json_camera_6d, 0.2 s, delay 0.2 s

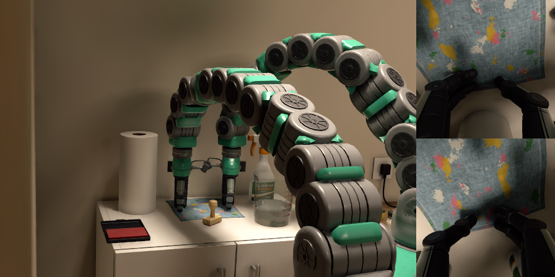R 64 199 1641, -5 98 17, -3 -17 99, 26, tips 0 -22 146, 12 21 147, -12 21 147. L -84 200 1590, -5 98 17, 3 17 -98, 26, tips 0 22 145, 12 -21 147, -12 -21 147. Camera 492, 5 -98 -17
{"right": {"position": [0.064, 0.199, 1.641], "rotation": [-0.999, -0.044, -0.033, -0.025, -0.170, 0.985], "gripper": 0.026, "thumb": [0.000, -0.022, 0.146], "index": [0.012, 0.021, 0.147], "middle": [-0.012, 0.021, 0.147]}, "left": {"position": [-0.084, 0.200, 1.590], "rotation": [0.999, 0.041, 0.034, 0.027, 0.172, -0.985], "gripper": 0.026, "thumb": [0.000, 0.022, 0.145], "index": [0.012, -0.021, 0.147], "middle": [-0.012, -0.021, 0.147]}}

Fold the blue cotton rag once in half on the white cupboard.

{"right": {"position": [0.063, 0.203, 1.641], "rotation": [-0.998, -0.046, -0.033, -0.025, -0.171, 0.985], "gripper": 0.020, "thumb": [0.000, -0.018, 0.145], "index": [0.012, 0.017, 0.146], "middle": [-0.012, 0.017, 0.146]}, "left": {"position": [-0.084, 0.204, 1.591], "rotation": [0.999, 0.042, 0.034, 0.027, 0.175, -0.984], "gripper": 0.021, "thumb": [0.000, 0.019, 0.145], "index": [0.012, -0.016, 0.147], "middle": [-0.012, -0.017, 0.146]}}
